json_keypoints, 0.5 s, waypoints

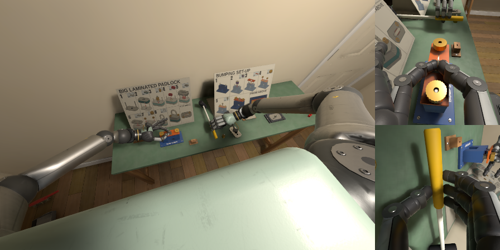R 466 -296 899, 5 84 -53, 5 53 84, 12, tips 0 -15 144, 23 15 146, 0 14 147, -23 14 147. L 484 -4 953, 1 -94 -34, -100 0 -4, 0, tips 0 8 144, 23 -78 145, 0 -5 146, -23 -87 141. Base. Head -16 58. Camera 121 -21 1600, 50 -15 -85, -28 -96 0
{"right": {"points": [460.2, -396.9, 962.7, 465.0, -304.1, 885.1, 466.5, -287.1, 912.0], "thumb": [0.0, -15.3, 144.5], "index": [23.0, 14.6, 146.3], "middle": [0.0, 14.2, 147.1], "ring": [-23.0, 14.4, 146.6]}, "left": {"points": [481.7, 109.0, 994.1, 473.5, -3.7, 952.6, 493.5, -3.7, 953.3], "thumb": [0.0, 7.9, 144.1], "index": [23.0, -78.1, 145.2], "middle": [0.0, -5.1, 146.4], "ring": [-23.0, -87.0, 141.4]}, "base": [0.0, 0.0, 0.000], "head": [-0.286, 1.021]}

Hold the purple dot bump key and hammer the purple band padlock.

{"right": {"points": [463.2, -427.5, 950.3, 465.9, -311.6, 917.9, 469.0, -307.9, 937.5], "thumb": [0.0, 6.6, 133.6], "index": [23.0, 3.7, 142.3], "middle": [0.0, 0.3, 141.9], "ring": [-23.0, 1.7, 141.6]}, "left": {"points": [481.9, 109.4, 994.2, 473.6, -3.4, 952.8, 493.6, -3.3, 953.5], "thumb": [0.0, -13.1, 132.2], "index": [23.0, -78.5, 145.1], "middle": [0.0, 27.0, 124.8], "ring": [-23.0, -89.4, 139.5]}, "base": [-0.1, 0.0, 0.000], "head": [-0.284, 1.019]}
